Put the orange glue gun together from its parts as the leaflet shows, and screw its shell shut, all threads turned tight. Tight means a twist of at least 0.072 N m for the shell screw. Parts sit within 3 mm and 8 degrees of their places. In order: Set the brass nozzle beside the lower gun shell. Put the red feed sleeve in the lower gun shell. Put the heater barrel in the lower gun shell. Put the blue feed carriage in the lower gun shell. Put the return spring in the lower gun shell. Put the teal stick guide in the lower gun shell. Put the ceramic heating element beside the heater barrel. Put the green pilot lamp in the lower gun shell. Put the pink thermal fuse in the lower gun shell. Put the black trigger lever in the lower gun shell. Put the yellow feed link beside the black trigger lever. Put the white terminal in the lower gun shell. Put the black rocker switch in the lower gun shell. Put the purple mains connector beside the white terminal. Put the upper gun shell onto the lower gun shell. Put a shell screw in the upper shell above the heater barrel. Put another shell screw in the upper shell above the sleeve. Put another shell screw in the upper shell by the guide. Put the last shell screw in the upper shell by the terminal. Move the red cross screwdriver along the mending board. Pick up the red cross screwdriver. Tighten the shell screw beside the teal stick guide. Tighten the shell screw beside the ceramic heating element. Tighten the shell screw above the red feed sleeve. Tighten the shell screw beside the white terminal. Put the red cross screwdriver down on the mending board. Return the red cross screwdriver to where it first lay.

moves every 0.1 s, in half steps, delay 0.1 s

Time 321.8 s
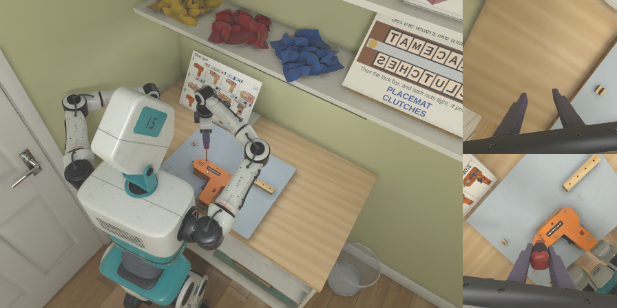C553 R484782482500600500527500404033e531726424 L425814519500600500599500513055e359736484

R500500500500390500500
R500500500500390500500e498504504
R500500500500390498500
R500500500500390500500
R500500500500390500500
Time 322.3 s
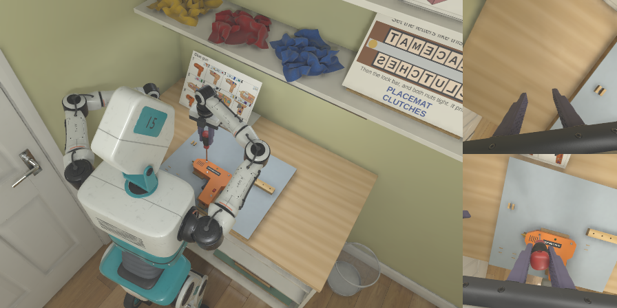C553 R484782482500600500596500474033e531729425 L425814519500600500599500513055e359736484

R500500500500390500500e500502500
R500500500500390500500
R500498500500390500500
R500500500500388500500
R500500500500388500500e500502500
